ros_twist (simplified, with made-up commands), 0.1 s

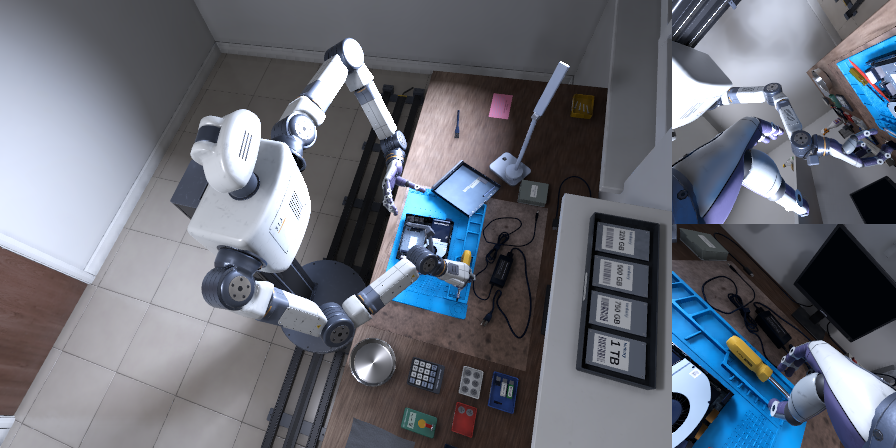R 569 93 823, 3 1 -100, 98 18 3, 42, tips 15 18 124, 24 75 125, 6 75 125, -10 40 66, -21 39 60. L 378 249 997, 82 -57 0, 57 82 0, 96, tips 15 12 123, 21 -106 124, 4 -106 125, -13 -107 122, -28 -104 102. Base. Camera 551 -374 2179, -28 37 -89, 94 30 -18

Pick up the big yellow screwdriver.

right_twist: {linear: {x: 0.053, y: 0.033, z: -0.036}, angular: {x: -0.02, y: 0.05, z: -0.41}}
right_gripper: {position: 0.042}
right_thumb: {thumb_x: 0.000, thumb_y: 0.000, thumb_z: 0.000}
right_index: {index_x: 0.000, index_y: 0.000, index_z: 0.000}
right_middle: {middle_x: 0.000, middle_y: 0.000, middle_z: 0.000}
right_ring: {ring_x: 0.000, ring_y: 0.000, ring_z: 0.000}
right_little: {little_x: 0.000, little_y: 0.000, little_z: 0.000}
left_twist: {linear: {x: 0.000, y: 0.000, z: 0.000}, angular: {x: 0.00, y: 0.00, z: 0.00}}
left_gripper: {position: 0.096}
left_thumb: {thumb_x: 0.000, thumb_y: 0.000, thumb_z: 0.000}
left_index: {index_x: 0.000, index_y: 0.000, index_z: 0.000}
left_middle: {middle_x: 0.000, middle_y: 0.000, middle_z: 0.000}
left_ring: {ring_x: 0.000, ring_y: 0.000, ring_z: 0.000}
left_little: {little_x: 0.000, little_y: 0.000, little_z: 0.000}
cmd_vel: {linear: {x: 0.000, y: 0.000}, angular: {z: 0.00}}
